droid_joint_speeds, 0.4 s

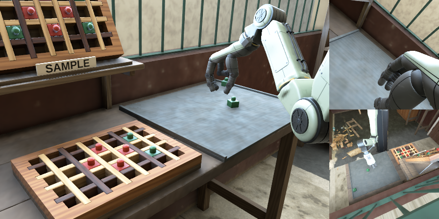R joints -1 11 119 23 -98 -28, 565 103 102, 0 1 -100, 78 63 1, 28, tips 19 33 148, 31 80 150, 8 80 150, -14 48 80. Torso joints 578. Base. Camera -332 433 393, 92 -14 -37, -15 -99 3

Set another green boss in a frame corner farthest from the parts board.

[0.34, 0.20, -0.44, 0.16, 0.09, -0.38, 0.75, 0.000, 0.000, 0.000, 0.000, 0.000, 0.000, 0.000, 0.000, 0.000, 0.000, 0.000, 0.000, 0.000, 0.000, 0.000, 0.000]
